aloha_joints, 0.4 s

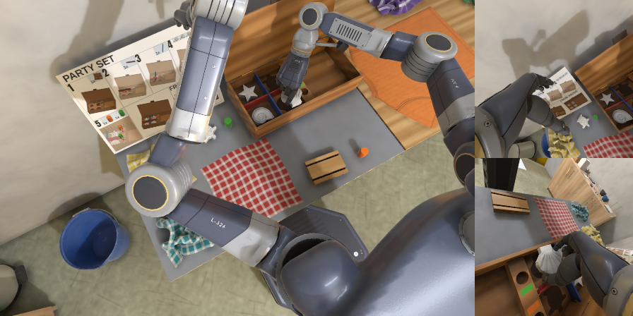R joints 18 79 -85 46 115 -92 -100, 530 -79 107, 0 0 -100, -62 79 0, 39, tips 15 10 125, 15 83 126, 6 45 63, -10 42 56, -22 42 51. L joints 29 104 -56 73 67 -99 39, 590 152 418, 0 0 -100, -100 0 0, 96, tips 15 12 123, 21 -106 124, 4 -106 125, -13 -107 122, -28 -104 102. Torso joints 553. Base. Camera 162 301 946, 29 -14 -95, -47 -88 -1
[0.502, 1.809, -0.984, 1.273, 1.169, -1.722, 0.679, 1.00, 0.015, 0.012, 0.123, 0.021, -0.106, 0.124, 0.004, -0.106, 0.125, -0.013, -0.107, 0.122, -0.028, -0.104, 0.102, 0.308, 1.380, -1.491, 0.802, 2.011, -1.614, -1.753, 0.40, 0.015, 0.010, 0.125, 0.015, 0.083, 0.126, 0.006, 0.045, 0.063, -0.010, 0.042, 0.056, -0.022, 0.042, 0.051, 0.553, 0.000, 0.000, 0.000]

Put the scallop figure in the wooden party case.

[0.503, 1.809, -0.984, 1.274, 1.169, -1.722, 0.679, 1.00, 0.015, 0.012, 0.123, 0.021, -0.106, 0.124, 0.004, -0.106, 0.125, -0.013, -0.107, 0.122, -0.028, -0.104, 0.102, 0.256, 1.370, -1.491, 0.718, 1.999, -1.639, -1.840, 0.24, 0.015, 0.026, 0.123, 0.016, 0.068, 0.125, 0.006, 0.045, 0.062, -0.011, 0.043, 0.055, -0.022, 0.042, 0.050, 0.553, 0.000, 0.000, 0.000]
